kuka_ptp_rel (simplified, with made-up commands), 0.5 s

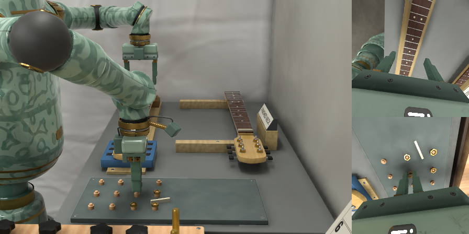R joints 109 52 -127 123 -120 74 -132, 387 -243 29, 0 0 -100, 4 -100 0, 12. L joints 80 76 -71 134 128 -117 6, 344 313 141, 0 0 -100, 100 0 0, 75. Torso joints 339. Base. Camera 502 -1183 469, -3 96 -29, 100 3 -1

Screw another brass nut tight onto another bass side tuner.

R: PTP_REL {A1 1.87, A2 -10.70, A3 4.02, A4 1.73, A5 3.58, A6 1.53, A7 -8.86}
R: GRIP(0.2)
L: PTP_REL {A1 0.03, A2 -0.05, A3 -0.01, A4 0.01, A5 0.03, A6 -0.05, A7 0.08}
